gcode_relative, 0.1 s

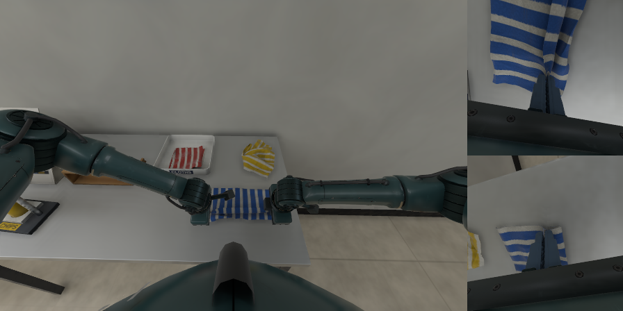R 425 -136 27, 31 0 -95, -95 0 -31, 2. L 423 94 29, 32 0 -95, -95 0 -32, 2. Base. Head 0 43. Camera 112 0 579, 73 0 -68, 0 -100 0

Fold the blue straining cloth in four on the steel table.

T1 G91 G1 X0.2 Y-0.1 Z-0.9 A0.0 B2.8 C0.0 S3.9
T2 G91 G1 X1.1 Y0.0 Z-0.7 A0.1 B2.5 C0.0 S3.9
